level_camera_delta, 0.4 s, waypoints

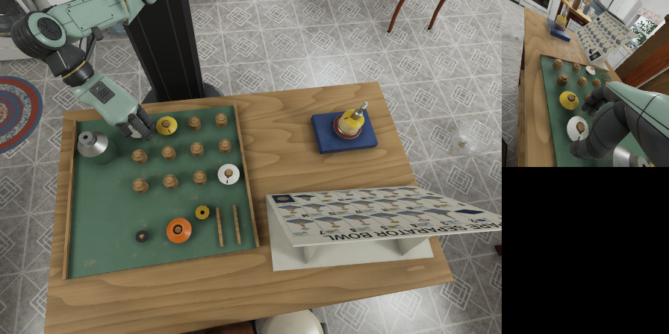R -272 651 361, 0 100 0, 80 0 -59, 68, tips 19 13 149, 31 99 150, 8 100 150, -13 49 79. Base. Camera 707, 6 94 35, 100 -6 0

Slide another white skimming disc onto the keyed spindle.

R499520501500499500501t500499500i501499500m500500500r500500500 B501500500
